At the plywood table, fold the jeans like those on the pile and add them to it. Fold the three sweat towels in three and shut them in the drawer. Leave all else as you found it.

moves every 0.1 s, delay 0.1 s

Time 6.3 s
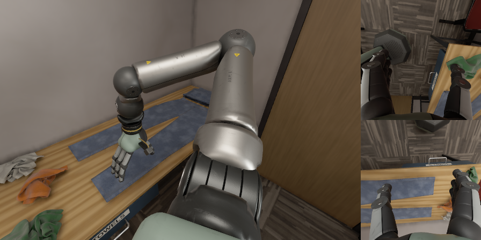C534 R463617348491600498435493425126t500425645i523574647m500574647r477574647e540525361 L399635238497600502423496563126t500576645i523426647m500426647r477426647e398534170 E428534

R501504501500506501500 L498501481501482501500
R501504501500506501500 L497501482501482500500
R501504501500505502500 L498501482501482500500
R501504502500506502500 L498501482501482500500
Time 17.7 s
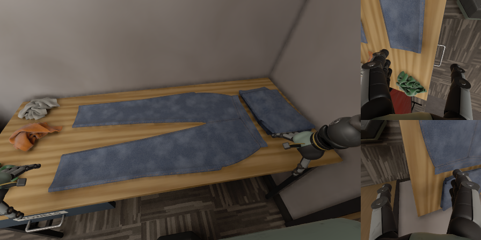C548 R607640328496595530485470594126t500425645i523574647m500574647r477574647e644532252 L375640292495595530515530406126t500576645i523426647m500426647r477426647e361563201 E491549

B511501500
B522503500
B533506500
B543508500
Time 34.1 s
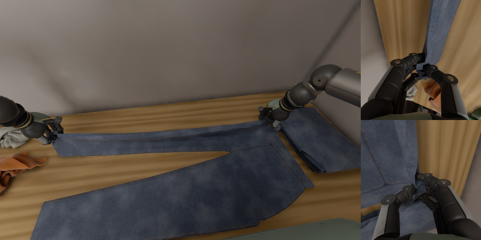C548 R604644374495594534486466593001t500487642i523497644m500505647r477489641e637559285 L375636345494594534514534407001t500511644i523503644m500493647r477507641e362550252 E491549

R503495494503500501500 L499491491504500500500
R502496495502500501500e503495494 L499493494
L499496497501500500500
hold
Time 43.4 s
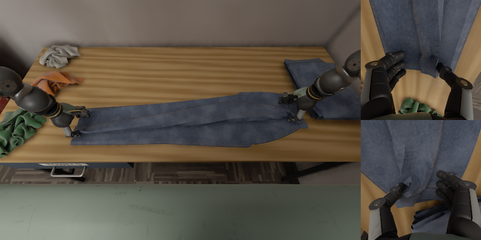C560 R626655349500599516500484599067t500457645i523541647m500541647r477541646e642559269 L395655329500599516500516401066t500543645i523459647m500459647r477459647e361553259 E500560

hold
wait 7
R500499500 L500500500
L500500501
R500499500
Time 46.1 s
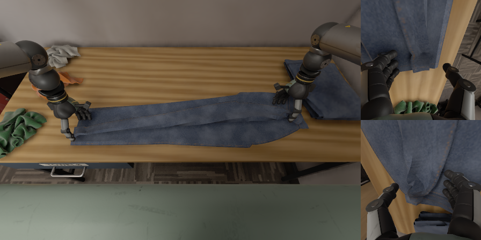C560 R621654348499596473500527596098t500441645i523557647m500557647r477557647e621555299 L395654325500596473500473404098t500558645i523443647m500443647r477443647e372549284 E500560

Le505496507
hold
hold
hold
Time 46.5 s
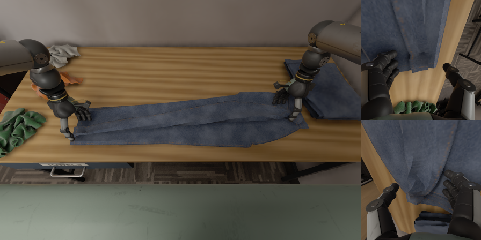C560 R620653348499596471500529596098t500441645i523557647m500557647r477557647e618554302 L395653324500596471500471404098t500558645i523443647m500443647r477443647e373547286 E500560

R499500496e498495503 L500500497
R499500494 L500500494
R500499490 L500500490
R500499488e507495495 L500500487
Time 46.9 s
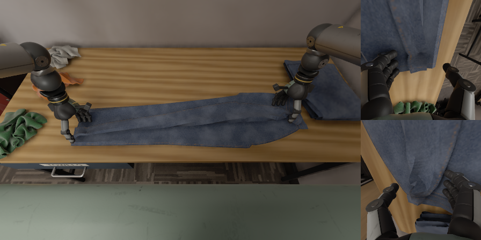C560 R620655347500596471500529596098t500441645i523557647m500557647r477557647e619554302 L395655323500596471500471404098t500558645i523443647m500443647r477443647e373548285 E500560

R500499487500500500500e506493494 L500498487
R500499487e507496495 L500499487
R500499487e507496494 L500500487
R500499488e506495495 L500499487
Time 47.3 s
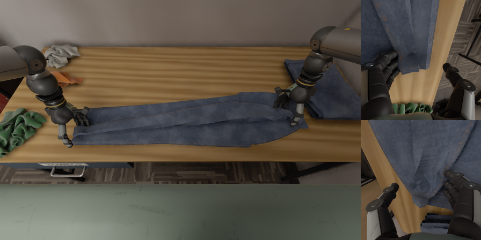C560 R620653342500596471500529596098t500441645i523557647m500557647r477557647e623550298 L395654318500596471500471404098t500558645i523443647m500443647r477443647e370548281 E500560

R500500489 L500500488
R500500490 L500500489
R500500493 L500499492
R500500495 L500499494
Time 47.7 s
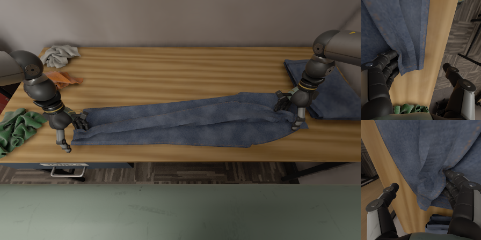C560 R620654338500596471500529596098t500441645i523558647m500557647r477557647e626549295 L395654313500596471500471404098t500558645i523443647m500443647r477443647e368548278 E500560

hold
R500499498
Ri500500499
hold
Ri500499499
R500499498 L500499498
R500498495i500499500 L500499496
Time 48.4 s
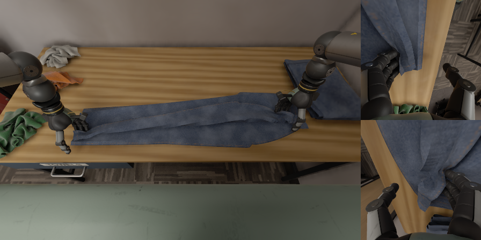C560 R620654337500596471500529596099t500441645i523558646m500558647r477557647e627549294 L395654312500596471500471404098t500558645i523443647m500443647r477443647e368548276 E500560

R499497490i500500501 L500498493
R499496485 L500496488
R500495482 L500496486
R500496480 L500497485
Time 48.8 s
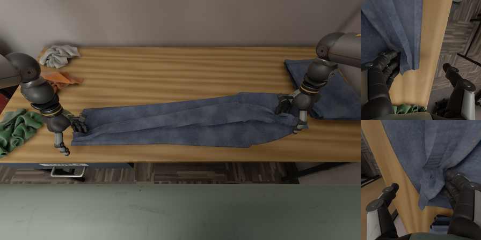C560 R620653333500596471500529596099t500441645i523558646m500558647r477557647e630548290 L395653309500596471500471404098t500558645i523442647m500443647r477443647e366548274 E500560

R500497480 L500498486
R500498480 L500498486
R500498480 L500499486
R500499480 L500499487
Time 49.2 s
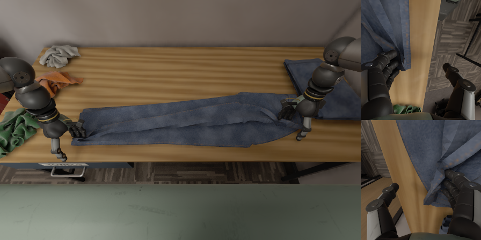C560 R620652325500596471500529596099t500441645i523558647m500558647r477557647e635548283 L395652304500596471500471404098t500558645i523442647m500443647r477443647e364549269 E500560

R499500480 L500500487
R500501480 L500500487
R500500481 L500500487
R500500481 L500500487
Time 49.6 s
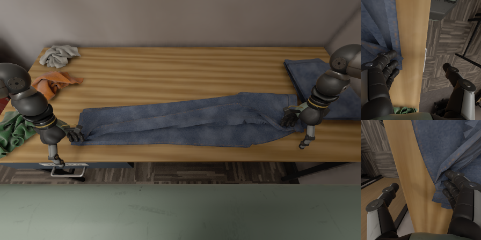C560 R620652317500596471500529596099t500441645i523558647m500558647r477557647e640549276 L395653298500596471500471404098t500558645i523442647m500443647r477443647e362550264 E500560

R499500481 L499500488
R499500483e504497490 L499500489
R500500486e502498493 L500500490
R500500489 L500500493
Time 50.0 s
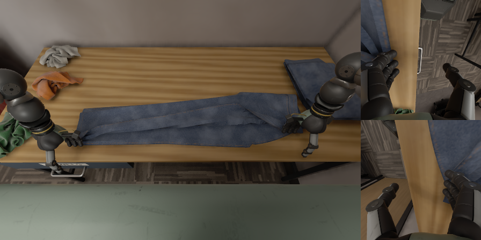C560 R620652309500596471500529596099t500441645i523558647m500558647r477557647e642548270 L395653293500596471500471404098t500558645i523442647m500443647r477443647e361551260 E500560

R500500492 L500500495
R500500496
hold
R500499499
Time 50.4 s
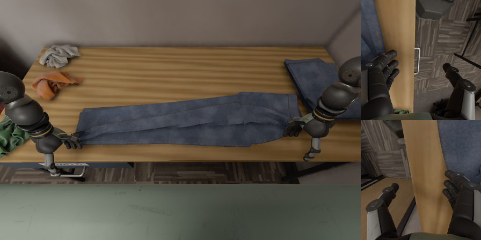C560 R620652306500596471500529596099t500441645i523558647m500558647r477557647e644549267 L395653291500596471500471404098t500558645i523442647m500443647r477443647e360551258 E500560

hold
hold
hold
hold
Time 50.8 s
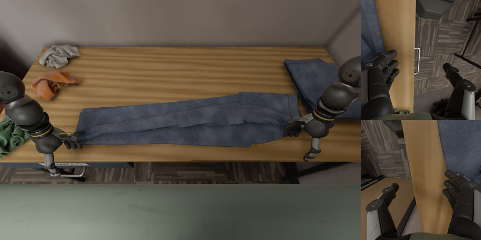C560 R620652306500596471500529596099t500441645i523558647m500558647r477557647e644549267 L395653291500596471500471404098t500558645i523442647m500443647r477443647e360551258 E500560

hold
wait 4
R497496503501500500500t500502500i500498500m500497500r500497500 L500497502501500501500t500496500i500502500m500503500r500502500
R493492508502500500500t500506500i500494500m500494500r500494500 L501493505502500501500t500493500i500506500m500506500r500505500
R489488512504500500500t500509500i500491500m500491500r500490500 L502490509504500500500t500490500i500509500m500509500r500509500
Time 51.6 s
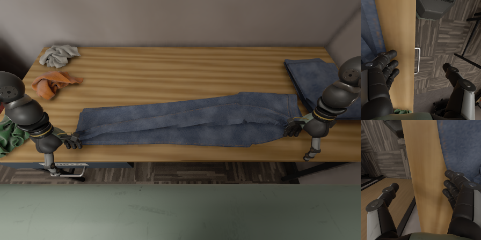C560 R620651307500596471500529596098t500441645i523557647m500557647r477557647e644549267 L395652292500596471500471404097t500558645i523443647m500443647r477443647e360551259 E500560

R485485515505500500500t500510500i500489500m500489500r500489500 L502489513505500500500t500490500i500511500m500511500r500511500
R483486518505500500500t500508500i500489500m500489500r500488500 L503490515505500500500i500511500m500512500r500511500
R482490520505500500500t500506500i500488500m500488500r500489500 L504493516505500500500t500495500i500512500m500512500r500511500
R481494520504500500500t500505500i500488500m500488500r500488500 L504496515504500500500t500495500i500512500m500512500r500511500e503494508
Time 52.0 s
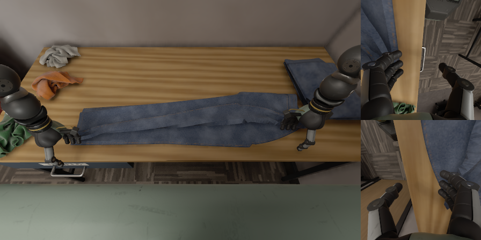C560 R614646314500597478500522597077t500451645i523546647m500546647r477545647e643547270 L396648298499597478500478403075t500548645i523454647m500455647r477454647e360550258 E500560

R481497520504500500500t500506500i500488500m500488500r500488500 L504498512504500500500t500494500i500512500m500512500r500512500
R480500520503500500500t500508500i500488500m500488500r500488500 L504498510504500500500t500492500i500512500m500512500r500512500
R480501519503500500500t500509500i500488500m500488500r500489500 L504499509503500500500t500492500i500512500m500512500r500512500
R480501520503500500500t500510500i500495500m500495500r500495500 L504500511503500500500t500490500i500505500m500505500r500506500
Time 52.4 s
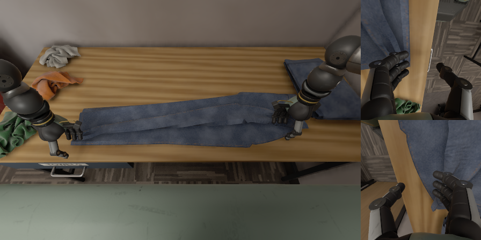C560 R605645323500599483500517599058t500456645i523532647m500532647r477531647e639545277 L398647304499599484500484401056t500543645i523468647m500469647r477468647e361549260 E500560

R480502520503500500500t500511500i500495500m500495500r500496500 L504500511503500500500t500489500i500505500m500505500r500506500
R480502520503500500500t500512500m500498500 L504500511503500500500t500488500i500504500
R480501519503500500500t500504499i500497500m500497500r500497500e487497519 L504500512503500500500t500497499i500503499r500503499
R480501519503500500500t500514496i500492498m500492498r500492498e486497519 L504500512503500500500t500486496i500509498m500508498r500509498
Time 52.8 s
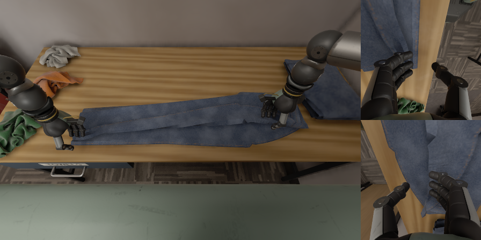C560 R596646332500599487500513599039t500468646i523525647m500525647r477525647e633545286 L400648309499599488500488401037t500531645i523476647m500476647r477476647e362548263 E500560

R480501520504500500500t500503500i500500499m500499500r500499500e484500519 L505501512503500500500t500497500i500501500m500501500r500501500
R481502520503500500500t500504500i500499500m500499500r500499500e485501518 L505501512503500499500t500497500i500501500m500501500r500501500
R480502520503500500500t500499501i500504501m500504501r500503501e483501519 L504500512503500499500t500488497i500504499m500504499r500504499
R480502520503500500500i500502501 L504500512503500500500t500499500i500498500m500498500r500498500
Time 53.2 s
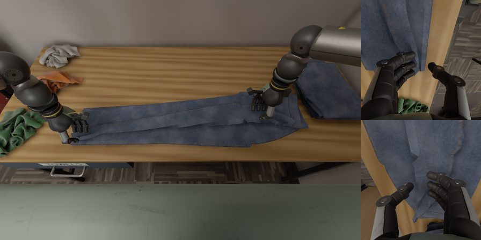C560 R587647341500600491500509600029t500475644i523522646m500521646r477521646e627544294 L402648315500600492500492400027t500525644i523480646m500480646r477480646e363548266 E500560

R481502519503500500500m500502500 L505500512503500500500t500501501i500497501
R481502519504500500500 L505500511503500500500m500496501r500496501
R480501520504500500500r500501500 L505500511503500500500
R483501516503499500500 L504501510503500500500
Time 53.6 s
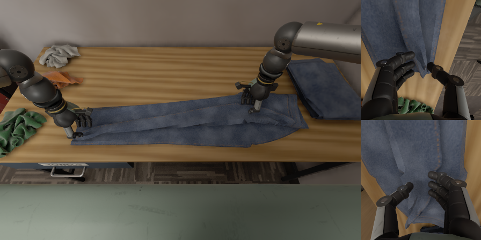C560 R578648351500600496500504600031t500475645i523523647m500524646r477523647e620546301 L404649320500600496500496400026t500523645i523478646m500479646r477478646e364547269 E500560

R486501513 L503500508
R489500510502500500500 L503499506502500500500
R492500507 L502499504
R496500503 L501499501
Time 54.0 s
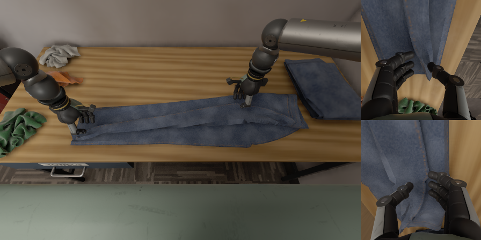C560 R571649357500600499500501600031t500475645i523523647m500524646r477524647e614546306 L405649325500600499500499400028t500524645i523478647m500478647r477478647e365547271 E500560

L501499500
R501499499
hold
hold
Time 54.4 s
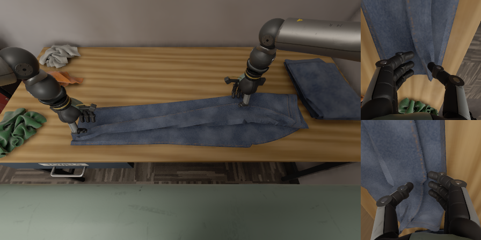C560 R570649358500600499500501600031t500475645i523523647m500524646r477524647e613547307 L405649325500600500500500400028t500524645i523478647m500478647r477478647e366547272 E500560

hold
R500500499 L498499497
R499501499 L496499496
R498502499 L494499495
R497503499501500501500 L492499493
